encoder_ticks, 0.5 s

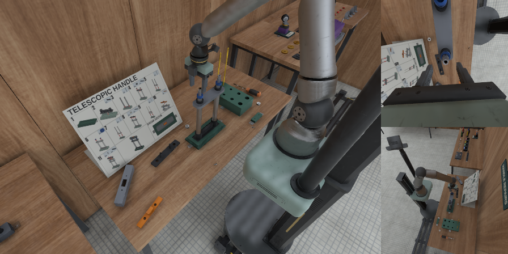R joints 24 21 40 117 -18 48 116, 463 78 1042, 1 1 -100, -100 0 -1, 56. Torso joints 584. Base. Camera -46 653 1633, 46 -49 -74, -72 -69 0
2317,2284,2503,3384,1847,2589,3372,56,584,0,0,2048

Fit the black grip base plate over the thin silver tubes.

2140,2448,2429,3330,1719,2508,3532,56,584,0,0,2048
